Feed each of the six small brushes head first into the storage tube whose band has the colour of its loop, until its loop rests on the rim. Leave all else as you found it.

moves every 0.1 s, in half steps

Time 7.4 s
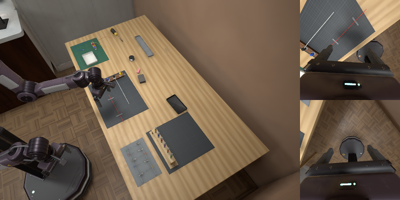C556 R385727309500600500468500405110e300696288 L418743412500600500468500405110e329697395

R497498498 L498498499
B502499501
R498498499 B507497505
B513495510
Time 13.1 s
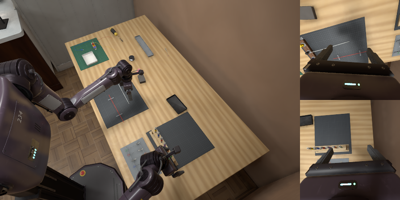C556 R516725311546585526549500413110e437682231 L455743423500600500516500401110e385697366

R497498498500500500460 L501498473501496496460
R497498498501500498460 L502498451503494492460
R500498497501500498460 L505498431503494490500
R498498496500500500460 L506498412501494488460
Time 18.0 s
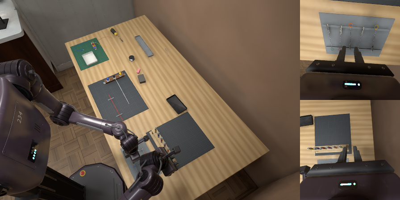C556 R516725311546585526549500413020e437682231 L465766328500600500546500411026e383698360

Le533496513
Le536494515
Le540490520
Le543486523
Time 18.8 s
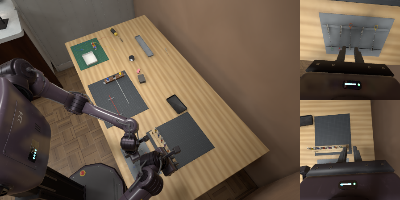C556 R516725311546585526549500413020e437682231 L465766328500600500546500411026e400693371

Le553466540
Le554464538
Le541470526
L497498500
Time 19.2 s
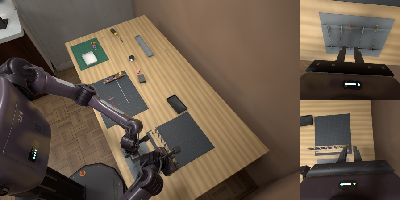C556 R517725311546585526549500413020e437682231 L465766328500600500546500411026e409686379

hold
hold
hold
L499508502
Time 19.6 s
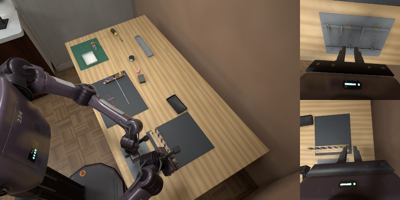C556 R516725311546585526549500413020e437682231 L465766328500600500546500411026e410686379

L502518501
L500528500
L500532500
L499530502
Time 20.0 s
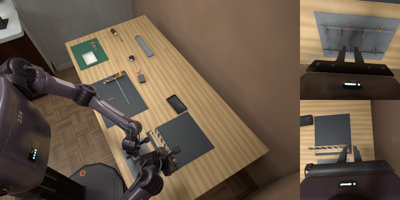C556 R516725311546585526549500413020e437682231 L465772328500600500546500411026e410686378

L500522500500500500480
L498514499
L498508499
hold
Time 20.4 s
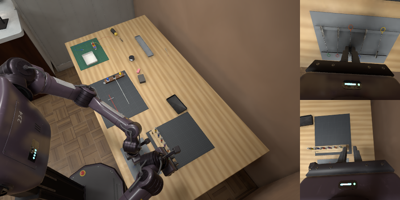C556 R516725311546585526549500413020e437682231 L465776328499600500546501411005e410686378

L497500500
hold
hold
hold
R492496501 L497492500
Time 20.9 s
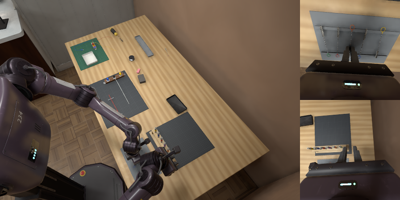C556 R516725311546585526549500413020e437682231 L465776328499600500546500411005e410686378

R485494504 L497482500500500497500
R473490509 L497468500499506494500
R460486513 L497458500498514493500
R451484515 L497456500497524490500
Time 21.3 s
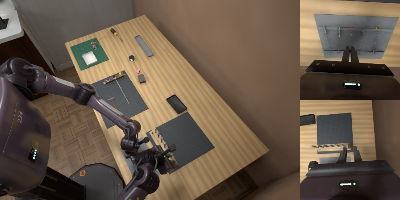C556 R511723313546585526549500413020e435684231 L465770328503600499541498409005e408686381

R448484516 L497460500495530486500
R447484517 L498472499495532484500e495484544
R447484517 L498482499495534484500
R452486517 L500490500494534485500
